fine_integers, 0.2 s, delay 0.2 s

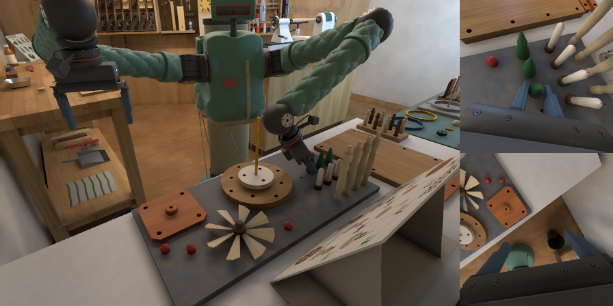R 816 -490 1071, 0 0 -100, 0 -100 0, 110. L 794 72 839, 9 57 -82, 99 -16 0, 29. Camera 1395 -320 1287, -85 18 -50, 22 98 -2
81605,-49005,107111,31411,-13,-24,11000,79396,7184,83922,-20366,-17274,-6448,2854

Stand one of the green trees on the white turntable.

81583,-48998,107138,31422,2,-28,11000,77613,5157,87928,-20967,-16674,-6645,1859
